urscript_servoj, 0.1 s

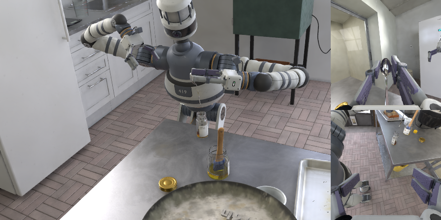R joints 151 64 105 134 133 64 3, 251 -70 189, 23 70 -68, 97 -22 10, 120. L joints 146 94 72 114 1 -36 98, 421 254 249, 52 -83 19, -83 -55 -9, 27. Torso joints 388. Camera 1453 790 778, -73 -48 -49, -50 86 -9
servoj([2.6409, 1.1176, 1.8337, 2.3415, 2.3220, 1.1181, 0.0582]) # right
rq_move(0) # right
servoj([2.5532, 1.6342, 1.2528, 1.9869, 0.0227, -0.6244, 1.7051]) # left
rq_move(197) # left
set_torso([0.388])

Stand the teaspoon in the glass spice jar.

servoj([2.5396, 1.6376, 1.2134, 2.0043, 0.1303, -0.6214, 1.6336]) # left
rq_move(202) # left
